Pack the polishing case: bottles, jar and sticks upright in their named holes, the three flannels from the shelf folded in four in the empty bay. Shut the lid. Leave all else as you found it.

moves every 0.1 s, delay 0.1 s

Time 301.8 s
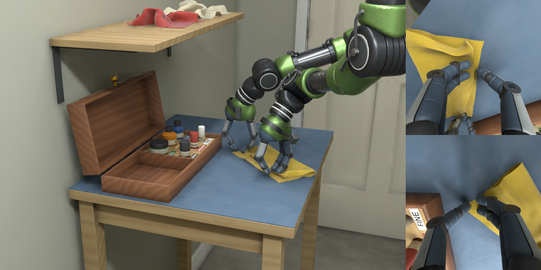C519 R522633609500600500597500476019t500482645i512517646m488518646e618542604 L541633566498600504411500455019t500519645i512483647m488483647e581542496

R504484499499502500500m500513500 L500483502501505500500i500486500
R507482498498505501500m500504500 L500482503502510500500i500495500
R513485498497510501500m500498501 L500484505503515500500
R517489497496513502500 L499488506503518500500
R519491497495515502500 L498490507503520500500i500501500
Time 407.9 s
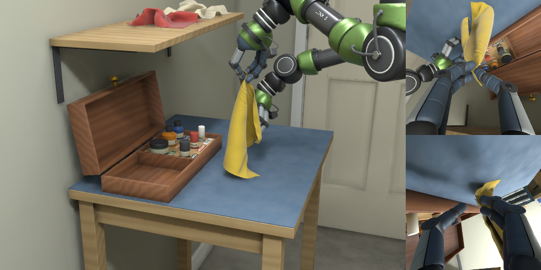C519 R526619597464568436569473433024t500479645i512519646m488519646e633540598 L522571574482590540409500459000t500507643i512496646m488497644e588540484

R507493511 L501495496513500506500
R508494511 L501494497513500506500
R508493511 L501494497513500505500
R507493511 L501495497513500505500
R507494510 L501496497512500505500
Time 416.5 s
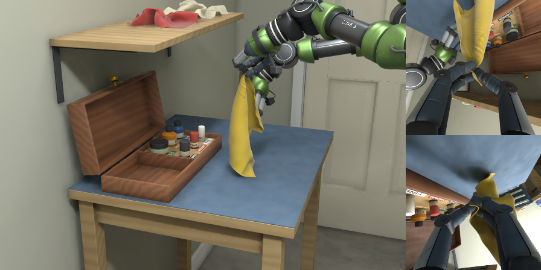C519 R523608595467573440572478434000t500497646i512504647m488506647e635540599 L523567572470568567409500459000t500507643i512496646m488497644e598534466

R498483501514492499500 L508502493497500499500
R497483501514492499500 L508502494497500499500
R497483501514492499500 L507503494
R498484501514492499500 L507503494498500499500
R498484501514492499500 L508503494497500499500
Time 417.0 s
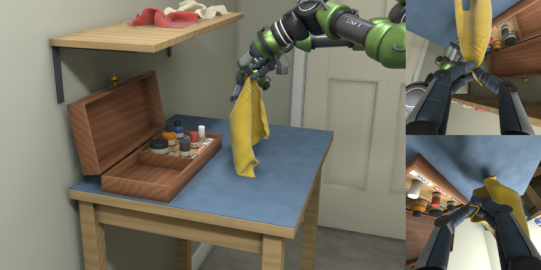C519 R522602596475585453579490440000t500497645i512504646m488506647e635540601 L526568569471571564409499459000t500507643i512496646m488497644e598533463

R498483501514492499500 L508502494
R498483501514492499500 L508502493497500500500
R498483501514492499500 L508502493497500499500
R498484501514492499500 L508502494497500499500
R497484501514492499500 L508503494
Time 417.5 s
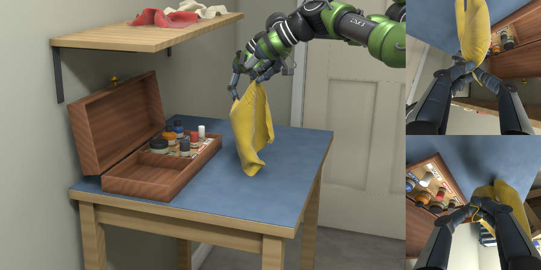C519 R521595597481593470586501449000t500497645i512504646m488506647e633540603 L530569566472574561409499459000t500507643i512496646m488497644e598532461

R497484501514492499500 L507503494497500500500
R498484501514492498500 L508503493497500499500
R498484501514492499500 L508502493497500499500
R498484501514493499500 L508502494498500499500
R498484501514493499500 L507502494498500499500
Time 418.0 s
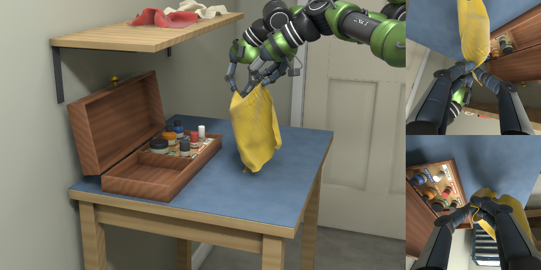C519 R520588598485598488591509461000t500497645i512504646m488506647e630541605 L533571563473577558409498459000t500507643i512496646m488497644e597531458

R498483501514492499500 L508502494497500499500
R499484501514492499500 L508502494
R499485501514492499500 L508503494497500500500
R498484501515492499500 L508503493497499500500
R498484501515492498500 L508502494497500499500
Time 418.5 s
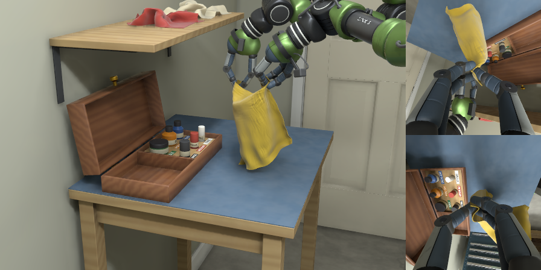C519 R519581599486599507595515474000t500497645i512504646m488506647e627541606 L536572561473579555409498459000t500507643i512496646m488497644e595530455

R498484501514492499500 L507502494497500499500
R499486501513493499500 L507502495
R499487501512494499500 L507502495498500500500
R499489501510495499500 L506502495498500500500
R499491501508496499500 L505502496
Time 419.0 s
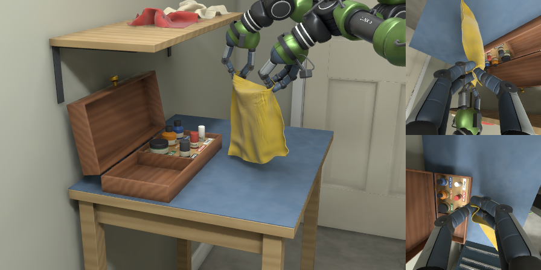C519 R518575600486596526598518488000t500497645i512503646m488506647e624541606 L539573558474581552409497459000t500507643i512496646m488497644e593529453

hold
L502500499
R501499501
hold
hold
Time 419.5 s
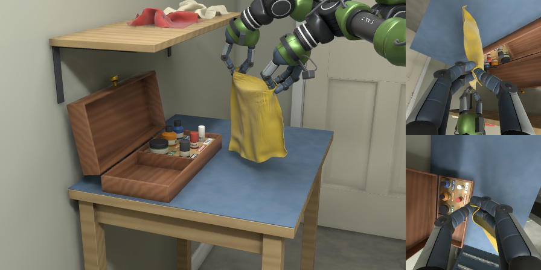C519 R517573600486594530598517491000t500497645i512503646m488506647e624541606 L539573557474582552409497459000t500507643i512496646m488497644e593529453

hold
hold
R501500501
hold
hold
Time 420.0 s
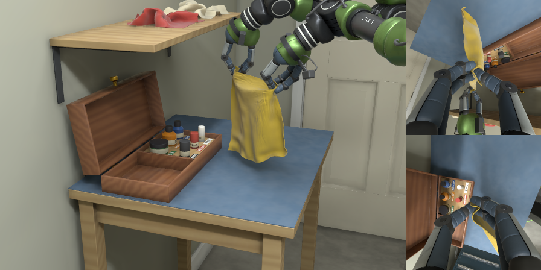C519 R518573600486594530598517491000t500497645i512503646m488506647e624541606 L539573557474582552409497459000t500507643i512496646m488497644e593529453

hold
hold
hold
hold
hold
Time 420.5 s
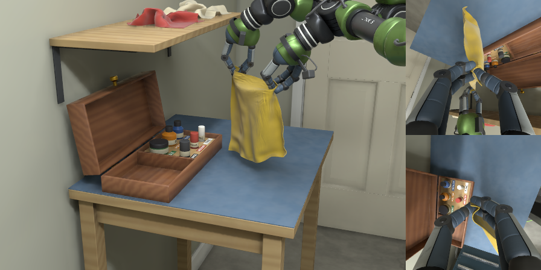C519 R518573600486594530598517491000t500497645i512503646m488506647e624541606 L539573557474582552409497459000t500507643i512496646m488497644e593529453

hold
hold
hold
R504506503 L504506500
R507513505 L509513502
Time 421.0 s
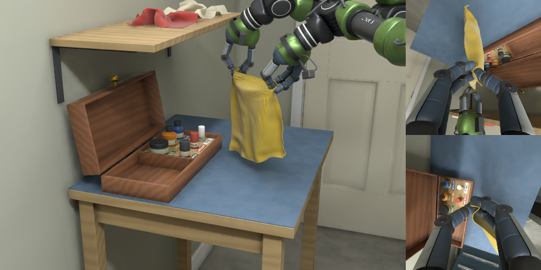C519 R518574600486594530598517491000t500497645i512503646m488506647e624541606 L539573557474582552409497459000t500507643i512496646m488497644e593529453

R513519509 L516519504
R519521512 L521521507
R524521514 L525521510
R526521514 L527520511
R526520514 L528520512
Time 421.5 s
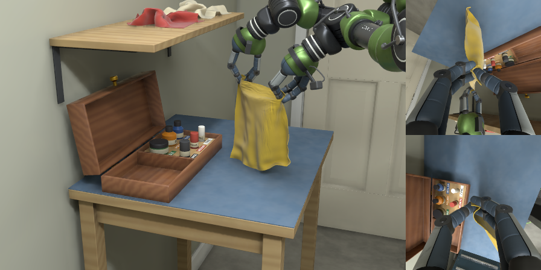C519 R524582604486594530598517491000t500498645i512503646m488506647e634540609 L547582560474581552409497459000t500507643i512496646m488497644e582530453

R526521514 L527521512
R526522514 L526522512
R525523513 L526522511499500499500
R525524513 L525523511
R524525512 L525524511
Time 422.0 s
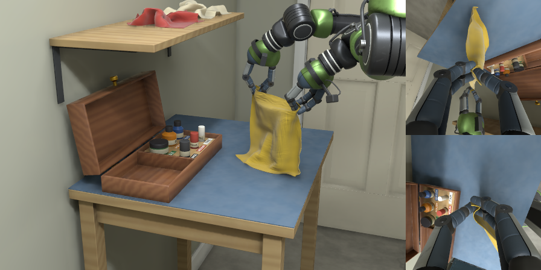C519 R535591610486594530598517491000t500498645i512503646m488507647e646536610 L558591566474581552409497459000t500507643i512496646m488497644e573534461

R524525512 L524525510
R523525512 L524525510
R523525512 L524525511
R523524512 L524525510
R522523512 L523523510
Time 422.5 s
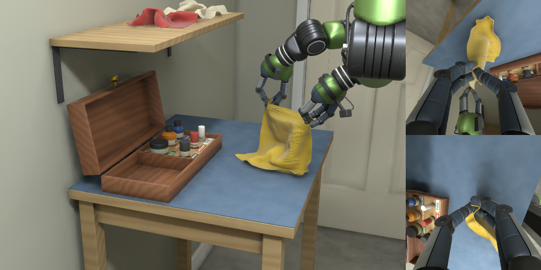C519 R545602615486594530598517491000t500498645i512503646m488506647e654533609 L568602571474582551409497459000t500507643i512496646m488497644e570537471

R520521511 L521521509
R516518509 L517517507
R512514506 L513513505
R507508504 L508508502
R503503502 L505504500
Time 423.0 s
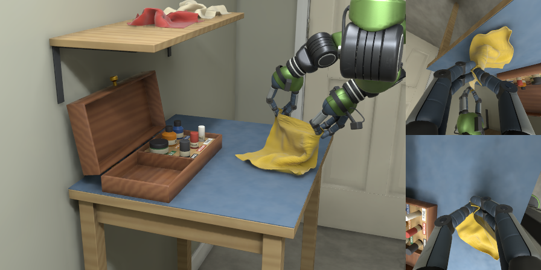C519 R553610619486594530598517491000t500498645i512503646m488506647e659531607 L575610574474582551409497459000t500507643i512496646m488497644e571539479

hold
L501500499
hold
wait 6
R493492497 L495495497
R486484494 L489491494
